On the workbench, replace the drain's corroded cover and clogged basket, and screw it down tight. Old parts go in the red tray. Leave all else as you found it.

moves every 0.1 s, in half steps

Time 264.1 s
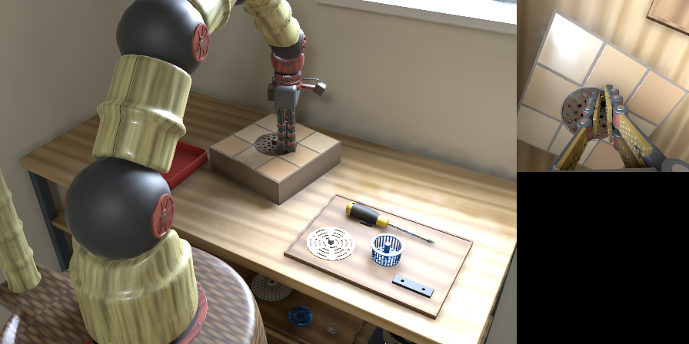C535 R512688553500600499493499400007e486555472

R498496499503374500500
R500496497502374501500
R500496497500372500500
R500496497501380498500
R500496497503422500500
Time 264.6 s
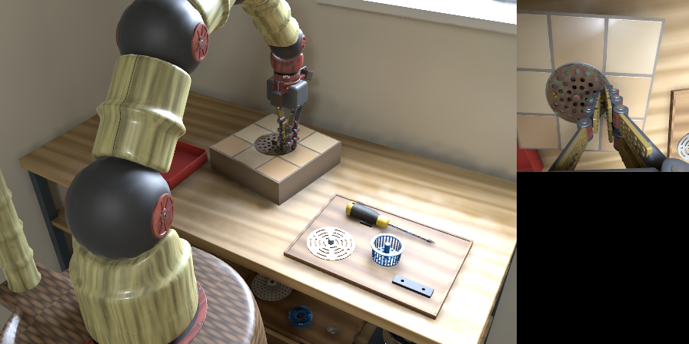C535 R512688553500600499584500446007e486555472

hold
hold
R500496497500500500500
R500492497
R500480497
R501464496
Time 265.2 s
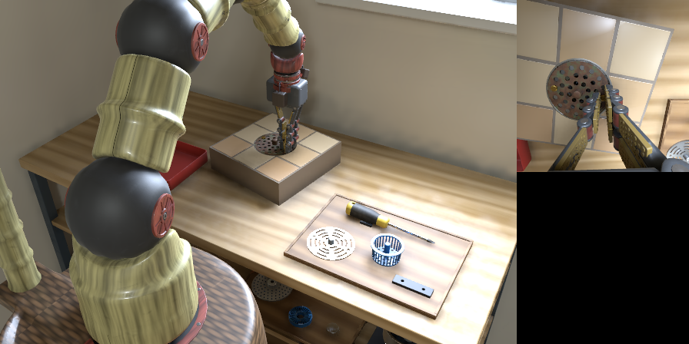C535 R512687553500600500587500451007e485554472

R505450486503504500500
R513444472506510499500
R531454441512520497500
R548472411516530495500
R559488387522538494500
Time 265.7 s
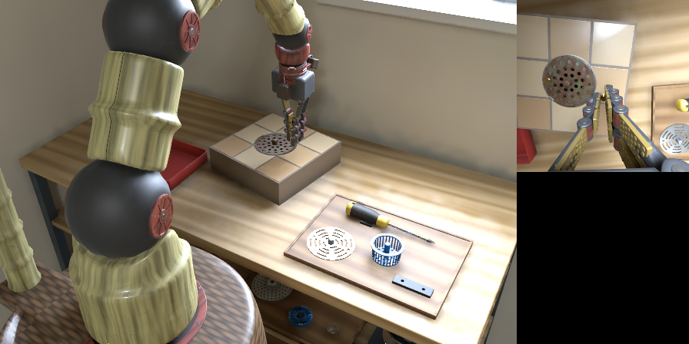C535 R517676542503600507580502440007e486540460

R562492382525544493500
R562496379525550493500
R562498382521554495500
R561498381512556501500
R564498380506558505500
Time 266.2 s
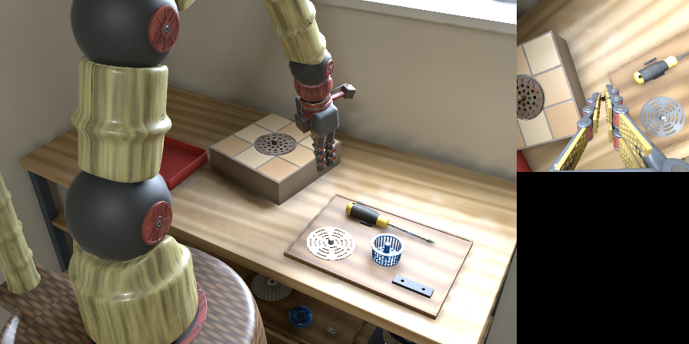C535 R533676512514596523547514413007e490527440

R564498380504560508500
R563500378504560508500
R563498378503560510500
R563498378500558510500
R562500379495556514500
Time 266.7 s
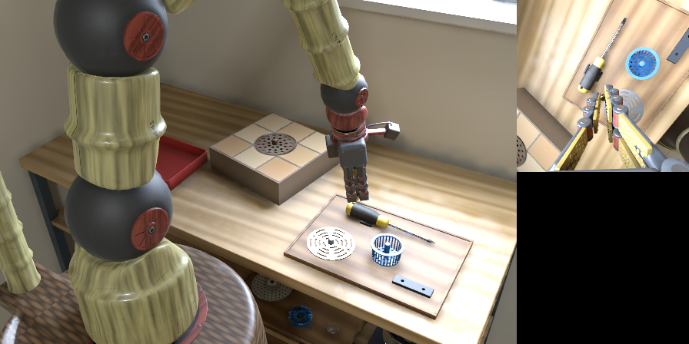C535 R548676482517597519496520402007e496522425

R562508379489554519500
R560524382485550524500
R555542392483546523500
R540560415483536520500
R527568443487528515500
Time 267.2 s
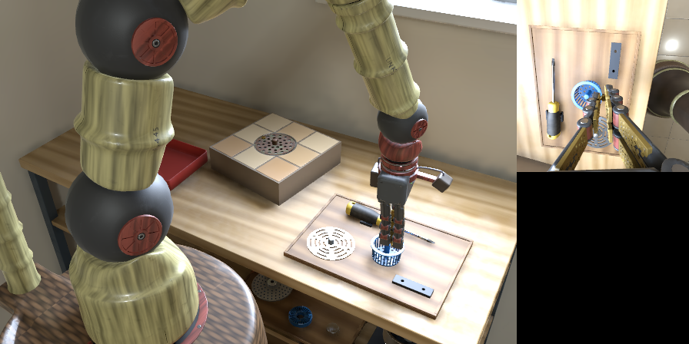C535 R562684454504600504454506411007e511527419

R513566472491518508500
R504554488495510504500
R498530496497504500500
R497510498
hold
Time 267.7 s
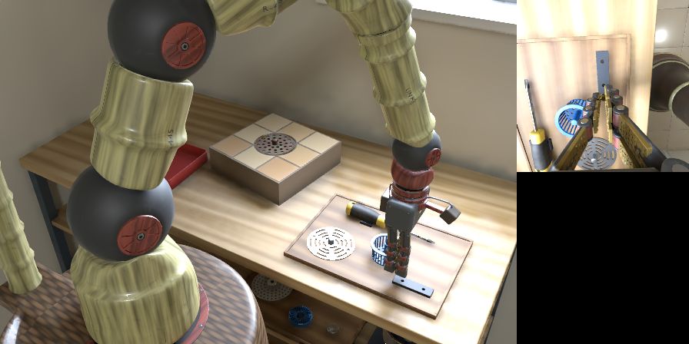C535 R564696450499600500446500416007e519536421

hold
hold
hold
R496496502
R496496502
